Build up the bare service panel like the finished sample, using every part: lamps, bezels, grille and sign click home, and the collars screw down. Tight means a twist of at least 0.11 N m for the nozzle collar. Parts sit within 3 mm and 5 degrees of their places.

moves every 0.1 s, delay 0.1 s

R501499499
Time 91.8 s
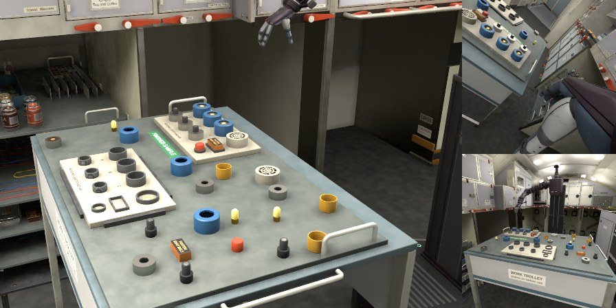C524 R537608717500600500405500469081t513490603i518589604m503590605r489590602l476588586e612537756

B501499502
B504498509
B507496518
B511495527
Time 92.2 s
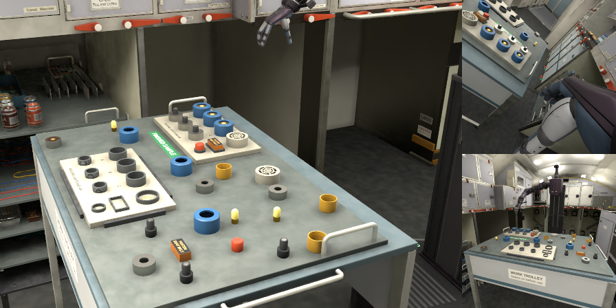C524 R535608715500600500406500467081t513490603i518589604m503590605r489590602l476588586e610537755

B515493536
B519491544
R498501498 B521490551
B524489559
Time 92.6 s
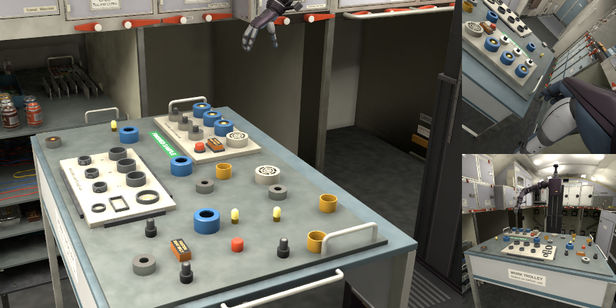C524 R521608700500600500410500456081t513490603i518589604m503590605r489590602l476588586e593537749

B527488564
B529487569
B531486574
R500500498 B532485577
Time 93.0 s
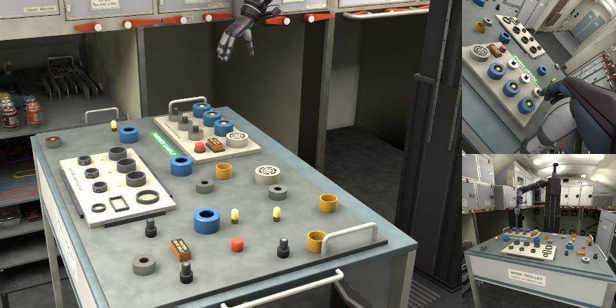C524 R502608670500600500420500439081t513490603i518589604m503590605r489590602l476588586e564537733

B534485580
B534485581
B535485583
B535485581
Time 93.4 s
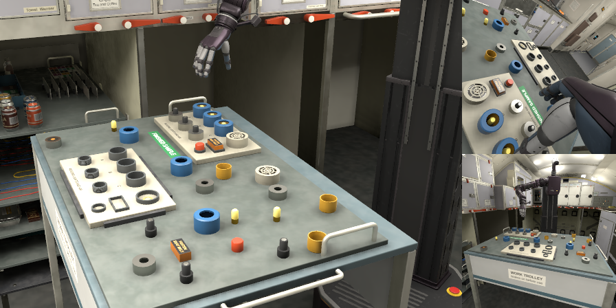C524 R488608629500600500438500422081t513490603i518589604m503590605r489590602l476588586e533537706

B533486578
B532486576
B531486574
B529487569
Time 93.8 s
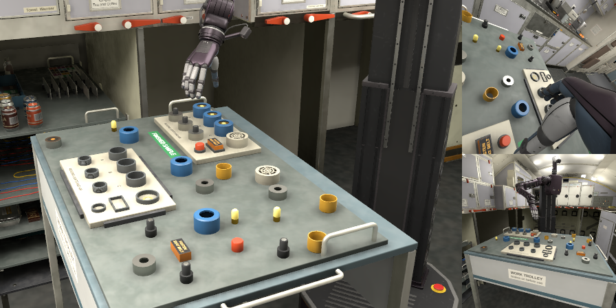C524 R484608587500600500458500409081t513490603i518589604m503590605r489590602l476588586e510537672

B526488564
B524489558
B521490549
B518492542
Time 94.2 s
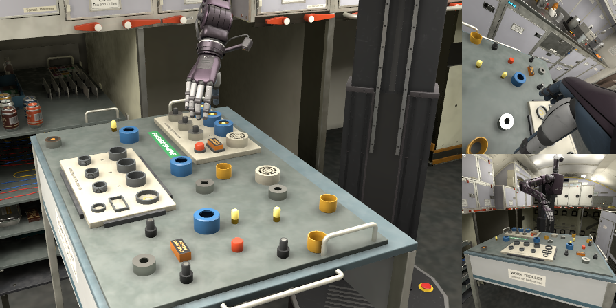C524 R488608553500600500475500403081t513490603i518589604m503590605r489590602l476588586e497537641

B514493534
B510495525
B506496516
B503498508
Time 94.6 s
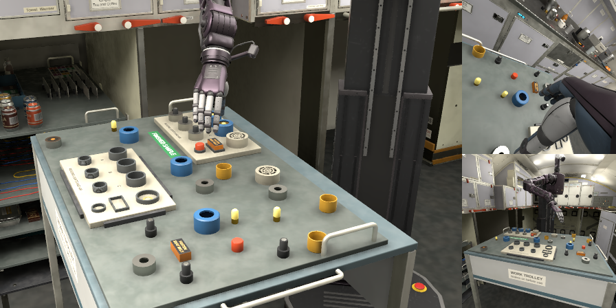C524 R492608537500600500485500401081t513490603i518589604m503590605r489590602l476588586e492537623

hold
hold
hold
hold
